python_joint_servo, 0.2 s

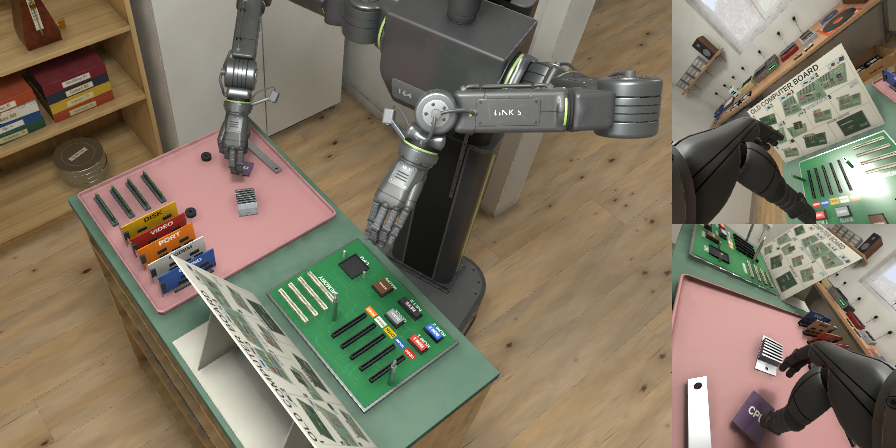R joints 94 104 -119 130 66 -35 9, 358 -350 61, 0 0 -100, 91 42 0, 55, tips 13 5 104, 20 73 106, 5 73 105, -8 33 55, -18 33 50. L joints 136 36 -118 111 89 -67 73, 515 112 330, 0 0 -100, -100 0 0, 81, tips 13 10 103, 18 -89 104, 3 -90 105, -11 -90 102, -24 -88 86. Torso joints 756. Base. Camera 1183 407 1202, -54 -32 -78, -55 83 4
right.servo_j([1.637, 1.809, -2.081, 2.278, 1.160, -0.606, 0.154])
right.gripper.move(0.055)
right.move_thumb(0.013, 0.005, 0.104)
right.move_index(0.020, 0.073, 0.106)
right.move_middle(0.005, 0.073, 0.105)
right.move_ring(-0.008, 0.033, 0.055)
right.move_little(-0.018, 0.033, 0.050)
left.servo_j([2.377, 0.635, -2.057, 1.934, 1.558, -1.161, 1.270])
left.gripper.move(0.081)
left.move_thumb(0.013, 0.010, 0.103)
left.move_index(0.018, -0.089, 0.104)
left.move_middle(0.003, -0.090, 0.105)
left.move_ring(-0.011, -0.090, 0.102)
left.move_little(-0.024, -0.088, 0.086)
torso.move(0.756)
base.move(0.000, 0.000, 0.000)

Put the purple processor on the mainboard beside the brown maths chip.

right.servo_j([1.636, 1.814, -2.081, 2.280, 1.162, -0.605, 0.149])
right.move_thumb(0.013, 0.006, 0.104)
right.move_middle(0.006, 0.074, 0.105)
right.move_ring(-0.008, 0.034, 0.055)
right.move_little(-0.018, 0.033, 0.051)
left.servo_j([2.381, 0.635, -2.056, 1.940, 1.557, -1.163, 1.275])
base.move(0.004, 0.008, -0.058)
